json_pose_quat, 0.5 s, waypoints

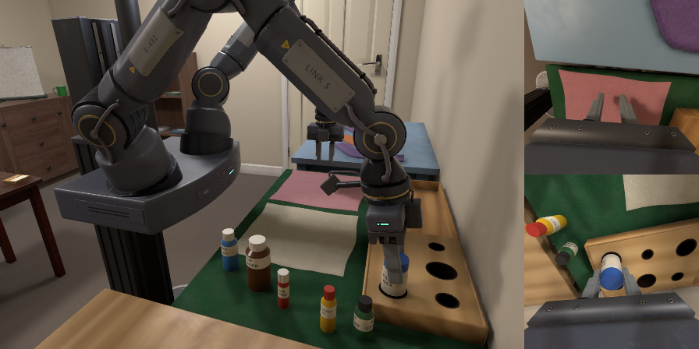R 602 -220 79, 21 -2 -98, 11 99 0, 37. L 392 324 58, 0 0 -100, 100 -2 0, 28. Base. Camera 559 -694 418, -33 87 -37, 94 34 -4
{"right": {"position": [0.602, -0.220, 0.079], "rotation": [0.107, 0.056, 0.993, -0.005], "gripper": 0.037}, "left": {"position": [0.392, 0.324, 0.058], "rotation": [0.000, 0.713, 0.702, 0.000], "gripper": 0.028}, "base": [0.000, 0.000, 0.000]}

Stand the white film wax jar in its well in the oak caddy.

{"right": {"position": [0.601, -0.220, 0.068], "gripper": 0.030}}
